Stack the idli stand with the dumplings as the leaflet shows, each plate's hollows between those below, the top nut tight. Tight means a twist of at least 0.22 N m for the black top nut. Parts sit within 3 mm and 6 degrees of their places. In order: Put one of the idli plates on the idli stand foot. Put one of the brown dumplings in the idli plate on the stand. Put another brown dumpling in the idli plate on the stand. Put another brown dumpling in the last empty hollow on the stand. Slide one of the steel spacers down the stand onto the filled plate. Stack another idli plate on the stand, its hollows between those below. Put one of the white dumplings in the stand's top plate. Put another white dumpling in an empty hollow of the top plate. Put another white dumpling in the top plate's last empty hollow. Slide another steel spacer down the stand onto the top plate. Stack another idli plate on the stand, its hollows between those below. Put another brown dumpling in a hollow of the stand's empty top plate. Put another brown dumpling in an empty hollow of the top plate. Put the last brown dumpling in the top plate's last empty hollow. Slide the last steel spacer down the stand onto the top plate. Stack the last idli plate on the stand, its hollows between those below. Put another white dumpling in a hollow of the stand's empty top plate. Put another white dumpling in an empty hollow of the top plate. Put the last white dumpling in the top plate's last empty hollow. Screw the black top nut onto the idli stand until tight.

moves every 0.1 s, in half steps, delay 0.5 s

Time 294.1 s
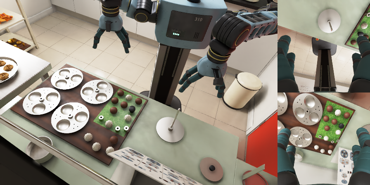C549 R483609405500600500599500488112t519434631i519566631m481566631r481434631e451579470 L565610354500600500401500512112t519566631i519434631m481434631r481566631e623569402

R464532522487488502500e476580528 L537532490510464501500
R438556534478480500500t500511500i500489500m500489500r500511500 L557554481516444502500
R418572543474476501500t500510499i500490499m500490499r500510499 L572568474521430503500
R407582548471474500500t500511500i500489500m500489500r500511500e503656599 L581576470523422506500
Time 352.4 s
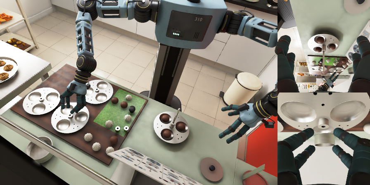C549 R436676369469571437590500455033t519475631i519525632m481525631r481475631e447606476 L602647341465593514463500407112t519566631i519434631m481434631r481566631e658587400

Rt499500500i500499500
Rt500507497i500488496m500490496r500511496
Rt500515494i500478491m500479490r500521490
Rt500517493i500475489m500477488r500523488
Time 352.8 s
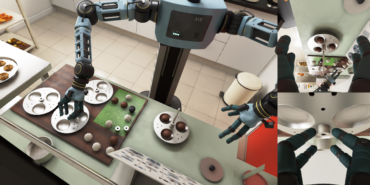C549 R434682365469571437589500455023t519481631i519521631m481519631r481481631e447610470 L602647341465593514463500407112t519566631i519434631m481434631r481566631e659587400

R503494501t500510496i500484494m500492496r500508496
R507470500500498500500t500508497i500487495m500497499r500503499
R519442499500496500500
R554420498500486500500t500510496i500484494m500493497r500506497
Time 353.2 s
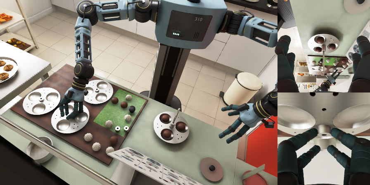C549 R434682365469571437589500455019t519483631i519519631m481512630r481488630e447610469 L602647341465593514463500407112t519566631i519434631m481434631r481566631e658587400

R594414497500476500500t500513495i500480492m500490495r500510495
R627420492500468500500t500515494i500477490m500487493r500513493
R643430491500466500500t500516493i500474488m500485491r500515491
R649436490500466500500t500518492i500472486m500483490r500517490
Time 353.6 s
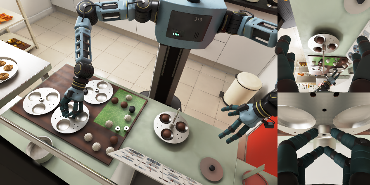C549 R434679365469571437590500456018t519484630i519518631m481506627r481494627e447610470 L602647341465593514463500407112t519566631i519434631m481434631r481566631e658587400

R651440489499466498500i500471485m500482489r500518489
R649440490499464498500t500518492
R652440490499464498500e504502452
R650440491500464500500
